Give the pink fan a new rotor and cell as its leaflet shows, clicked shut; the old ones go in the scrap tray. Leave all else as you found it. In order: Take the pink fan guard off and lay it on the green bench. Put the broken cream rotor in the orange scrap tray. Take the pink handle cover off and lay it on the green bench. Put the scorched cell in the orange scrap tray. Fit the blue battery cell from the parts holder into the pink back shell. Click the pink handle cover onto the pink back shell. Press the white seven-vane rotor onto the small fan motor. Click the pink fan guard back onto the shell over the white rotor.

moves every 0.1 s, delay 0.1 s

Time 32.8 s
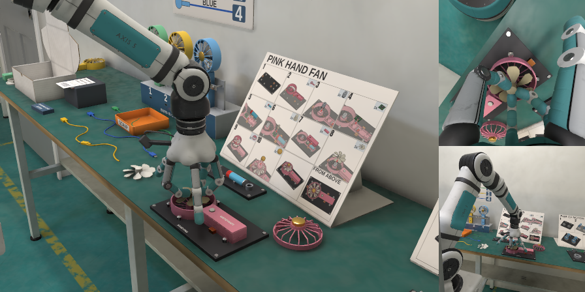C524 R485627476500600500589500545013t500486631i608465633m508512632r491512632l392465634e401510454

R498490501t500513490i494502505m493490491r508489491l506502504
R497484505501499498500t500514488i494502504m492488489r509488489l506502504
R493483516502499493500t500512490i494502504m493490491r507490491l506502504
R488483528504499489500i493502504l507502504
R483487539506498486500i493502504l507502504
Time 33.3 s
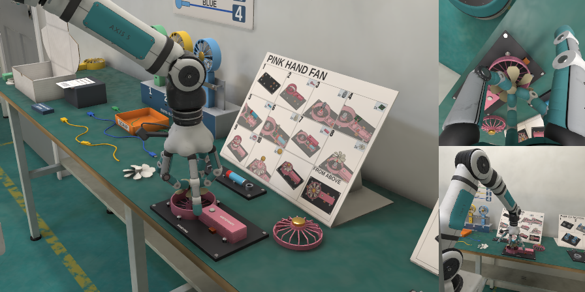C524 R484622480504600502589495546013t500486632i600468639m508512632r492512632l402468640e396508454

R481493546508498484500i493502504
R480498549510498484500t500513489i493502504r508489490l504502502
R480499549512498485500t500515488m492488489r509488489l503501501
R480499549513497485500t500516486m491487487r510486487
R480500549513497486500t500517484m490486486r510486486
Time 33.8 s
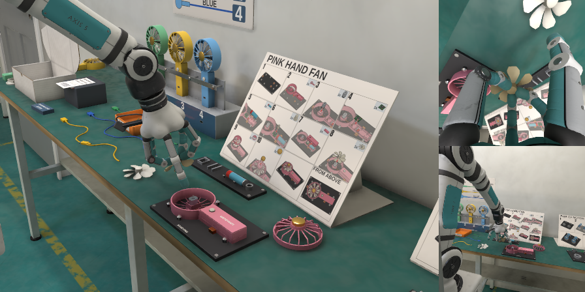C524 R474618504531594517582465545013t500486632i590470645m508512632r492512632l410471645e380503453

R480500549513497490500l501500500
R481500549512496494500
R481499549509496498500
R481500550506496501500
R481499551505496503500
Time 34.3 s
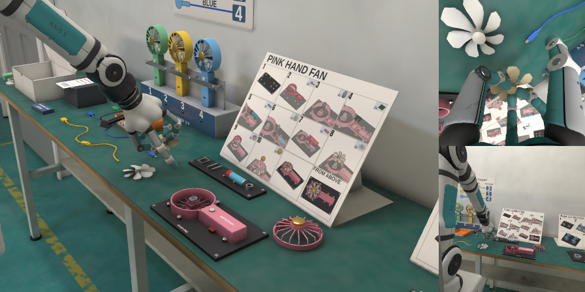C524 R464618531543582537572444540013t500486632i589471645m509512632r492512632l411471645e377503456

R481499551505496503500
R482499550502496505500
R482499550498496508500
R482498551493497511500
R482498551490497512500
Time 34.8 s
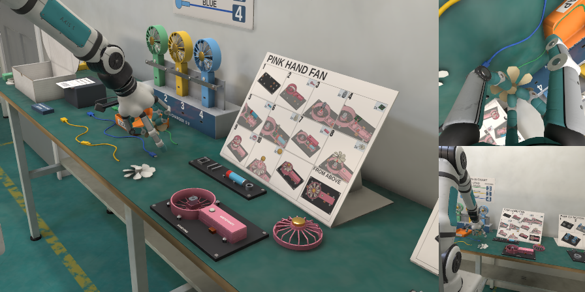C524 R454618558534584542574449543013t500486632i589471645m509512632r492512632l411471645e382506467

R483498551488497513500
R483498550486497513500
R483499548486498511500
R484500545487498509500t500516486m491487487r509487487
R486502541488498508500t500517485r510486486
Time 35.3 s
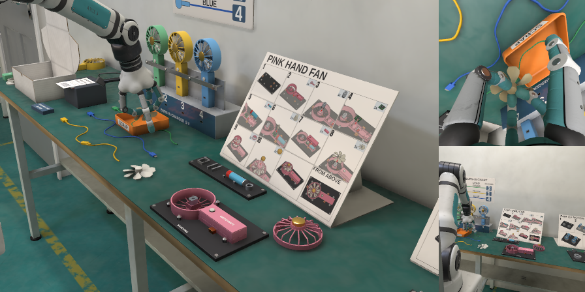C524 R444618585512597521580478555013t500486632i589471645m509512632r492512632l411471645e390518490

R488505537489498507500t500515487m491488488r509487488l500500501
R490507530490499506500t500517484m490486486r510486486
R493506520493499504500
R496504511497499502500t500515487i499501500m492488488r509488488l501501500
R498501504t500512490m493490491r507490491
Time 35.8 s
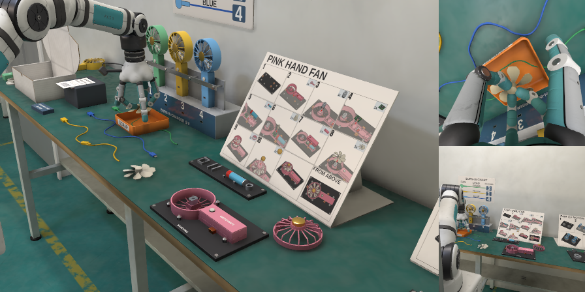C524 R437622603500600501580499560013t500486632i589471645m509512632r492512632l411471646e395540511

hold
hold
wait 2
R500499498
R501499497
R501498497
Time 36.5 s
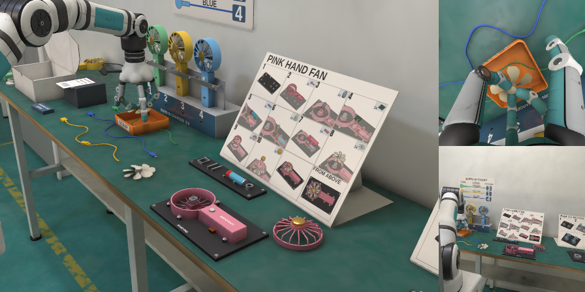C524 R437622604500600501580500560013t500486632i588472646m509512632r492512632l412472645e395542512

hold
hold
hold
R499501499499500500500
R498504499
R497511500
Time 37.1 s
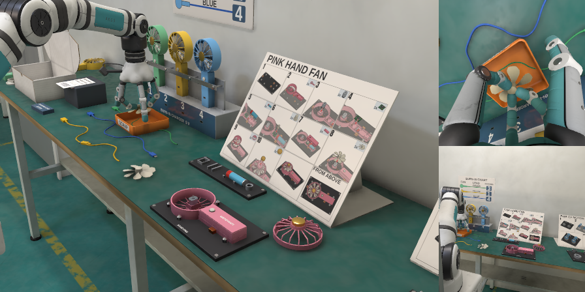C524 R437622604500600500580500560013t500486632i588472646m509512632r492512632l412472645e395542512

R497515499
R498517499
R499515499
R500511499
R500505498
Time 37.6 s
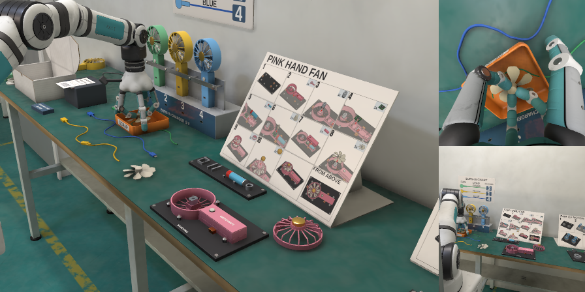C524 R436630604500600500580500560013t500486632i588472646m509512632r492512632l412472645e395544514

R500501498
hold
hold
Rt500506495m496495496r504495496
Rt500499500m500499500r500499500
Rm500501500r500501500
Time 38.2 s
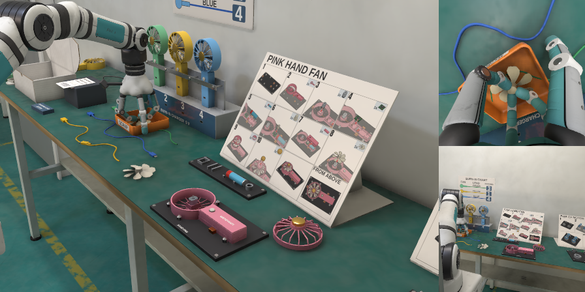C524 R436632604500600500580500560013t500486632i588472646m509511632r492512632l412472645e395544514

Rm501501500r499501500
Rt500500499
Rt500499499i502499499m501501499r499501499l498499499
Rt500498499m501502499r499502499
Rt500498500
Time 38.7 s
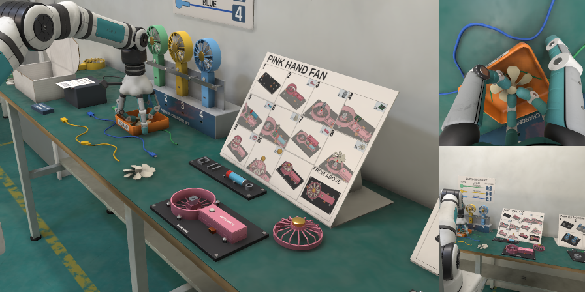C524 R436632604500600500580500560017t500484632i589471645m510513632r490514632l411471645e395544514

R499497499i505499498r500501500l495499498
R499493499i514496492m500501501r500500501l488496493
R501487496501501499500t500496501i516495490m503504501r497503501l487496492
R503480490503501498500t500492501i514495490m505506501r495506501l487496492
R507478482506500497500t500489500i510496492m506508500r493509500l490496493
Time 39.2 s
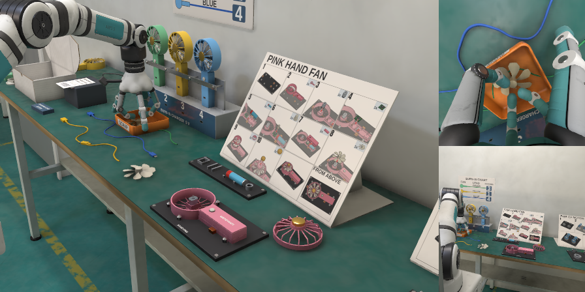C524 R437629603501600501580499560024t500480632i602467637m512516632r488516632l399468638e395543513

R511481471509500495500t500491500i507497494m506508500r494508500l491497493
R514487463512500493500i505498496l494498495
R515491456513500491500
R517495452514500490500i502500498l498499498
R518498450514500489500i501500499
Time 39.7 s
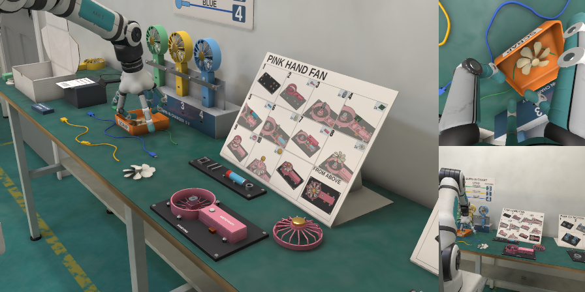C524 R444622586513597520579478557045t500470632i612463630m518525632r482525633l388464630e391522494

R519500448513500488500
R519500448512500487500l498500498
R519499449510501487500
R519499450506502489500
R520499450502502491500l497499497
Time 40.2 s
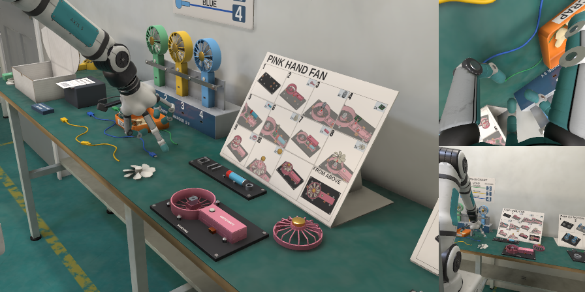C524 R455621560533585541571449549046t500469632i613463629m519525632r482525633l389464631e384508471

R520499450498502494500
R520499450496502496500
R521499450495502497500l498499498
R521499449494502496500
R521499449494502496500l499499499
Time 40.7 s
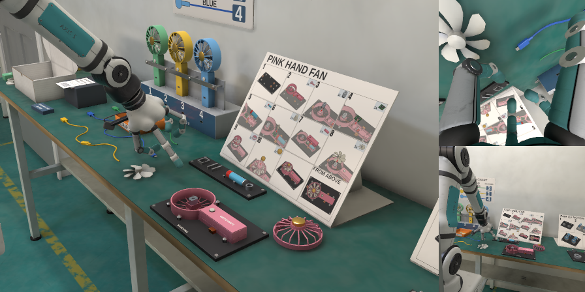C524 R467621534542583536567444549046t500469632i613463629m519525632r482525633l388464630e381504460

R520499450494502497500
R521499450494503498500
R521498450493503498500
R521498449493502500500
R521498449492502502500
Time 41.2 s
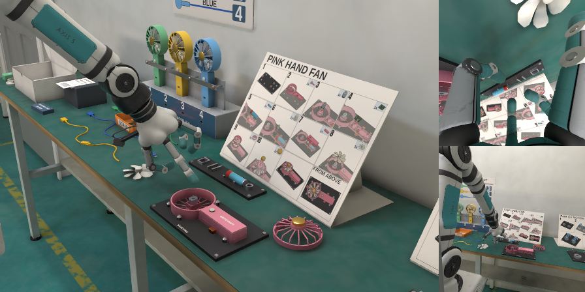C524 R478621508548584525566447553046t500469632i613463629m519525632r482525633l387463629e380503454

R522499450490502507500
R523499451489502511500
R523499451489502515500
R523498451490501517500
R523498450492501517500
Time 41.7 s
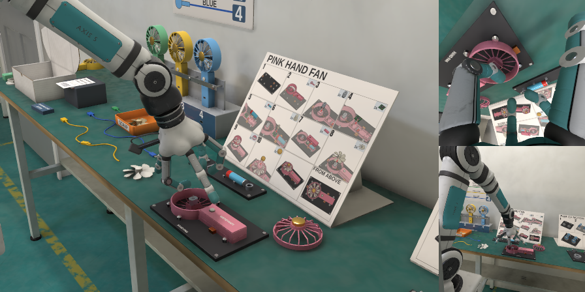C524 R489621481532594509575469559046t500469632i613463629m519525632r482525633l387463629e387504452

R522499451493501517500
R520500455495501517500
R517502462496500515500
R511503474498500510500
R506502485499500505500
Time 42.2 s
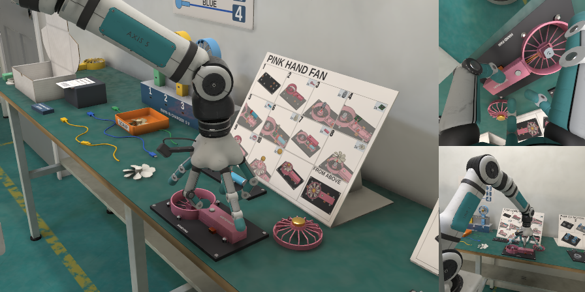C524 R499622458503600500580498560046t500469632i613463629m519525632r482525633l387463629e406512449

R502501494
hold
hold
R499499500
hold
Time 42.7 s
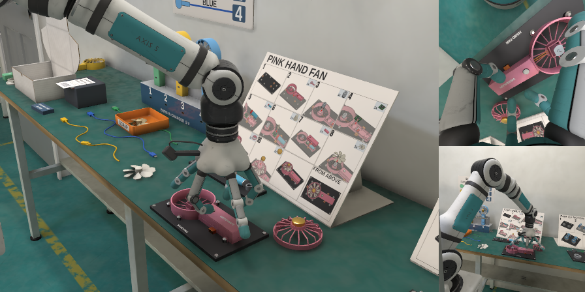C524 R500622456500600500580500560046t500469632i613463629m519525632r482525633l387463629e409514448

hold
R499499500
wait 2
R499500500
R500502501
R500504501
R501509501
R501514500
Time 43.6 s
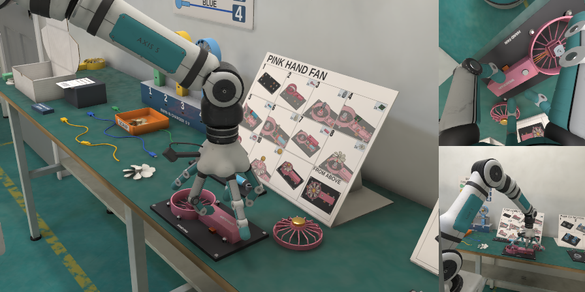C524 R500624456500600500580500560046t500469632i613463629m519525632r482525633l387463629e410514448

R500514500
R499511500
R499507500500500500500
R500503499
R500500499
